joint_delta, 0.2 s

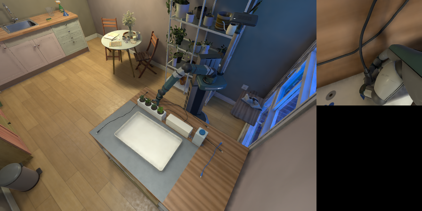R joints 77 62 82 9 -150, 185 -672 854, -11 -87 -47, 32 42 -85, 2, tips 18 34 106, 19 57 108, 6 45 63. Torso joints 708. Base. Camera 1270 -690 2159, -63 6 -77, 8 100 2

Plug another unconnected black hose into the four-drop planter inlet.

R500499502499500498t501515491i502484489m500500500 B500500500
